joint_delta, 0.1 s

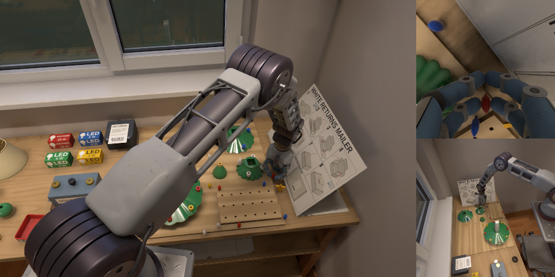R joints 34 73 76 0 32 79, 732 -362 44, 0 0 -100, -40 -92 0, 0, tips 19 -7 147, 18 7 147, -18 13 147, -18 -13 147. Torso joints 546. Base. Camera 68 -199 908, 68 10 -73, 12 -99 -2

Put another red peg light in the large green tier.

R477446574501480542500t500505497i500491495m500486495r500514495 B500500500
